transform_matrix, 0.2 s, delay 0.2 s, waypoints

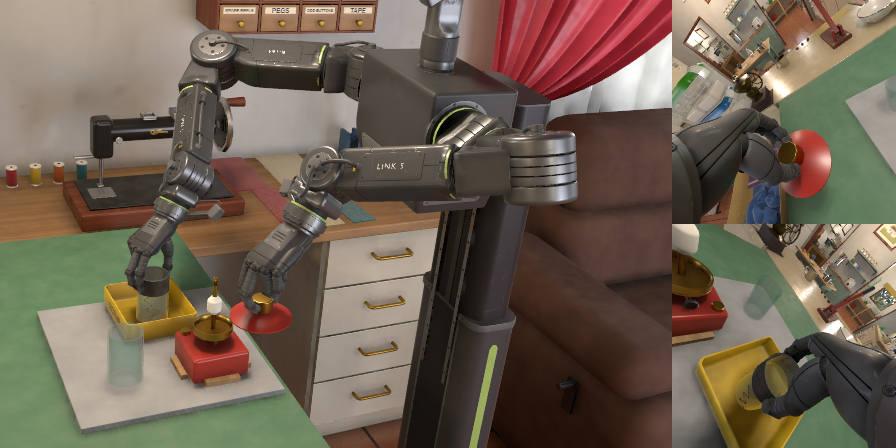R 527 -85 952, 0 0 -100, 87 49 0, 52, tips 13 6 104, 20 71 105, 6 70 105, -8 36 47, -19 35 43. L 467 302 1123, 0 0 -100, -94 -34 0, 25, tips 13 -21 104, 20 -59 105, 6 -57 106, -9 -36 47, -18 -35 43. Base. Camera 906 1367 1793, -41 -81 -42, -91 40 11
right matrix: -0.493 0.870 0.003 0.527 0.870 0.493 -0.001 -0.085 -0.002 0.003 -1.000 0.952; gripper: 0.052; thumb: 0.013 0.006 0.104; index: 0.020 0.071 0.105; middle: 0.006 0.070 0.105; ring: -0.008 0.036 0.047; little: -0.019 0.035 0.043
left matrix: 0.342 -0.940 -0.001 0.467 -0.940 -0.342 0.005 0.302 -0.005 -0.001 -1.000 1.123; gripper: 0.025; thumb: 0.013 -0.021 0.104; index: 0.020 -0.059 0.105; middle: 0.006 -0.057 0.106; ring: -0.009 -0.036 0.047; little: -0.018 -0.035 0.043
base: 0.000 0.000 0.000

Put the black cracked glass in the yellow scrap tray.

right matrix: -0.485 0.875 0.004 0.527 0.875 0.485 0.000 -0.085 -0.002 0.003 -1.000 0.952; gripper: 0.059; thumb: 0.013 0.003 0.104; index: 0.020 0.076 0.105; middle: 0.005 0.075 0.105; ring: -0.008 0.035 0.048; little: -0.019 0.035 0.042
left matrix: 0.344 -0.939 -0.002 0.467 -0.939 -0.344 0.005 0.302 -0.006 0.000 -1.000 1.123; gripper: 0.011; thumb: 0.014 -0.038 0.099; index: 0.018 -0.049 0.102; middle: 0.005 -0.049 0.102; ring: -0.009 -0.036 0.046; little: -0.018 -0.033 0.044
